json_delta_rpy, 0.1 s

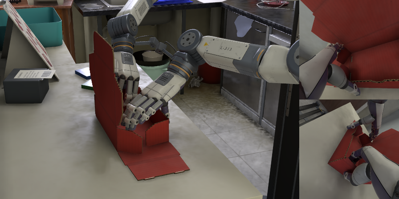R 478 -141 816, 26 1 -97, 13 99 4, 13, tips 15 35 123, 23 64 125, 7 63 125, -10 42 58, -22 41 53. L 488 40 826, 15 0 -99, -96 -25 -15, 96, tips 12 8 124, 21 -130 107, 2 -131 109, -13 -131 105, -31 -125 83. Base. Camera 941 912 1311, -42 -82 -39, -89 46 0

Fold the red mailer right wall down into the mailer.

{"right": {"position": {"x": 0.4, "y": 0.0, "z": -0.2}, "rotation": {"roll": -1.9, "pitch": 0.3, "yaw": 0.0}, "grip": 0.00}}
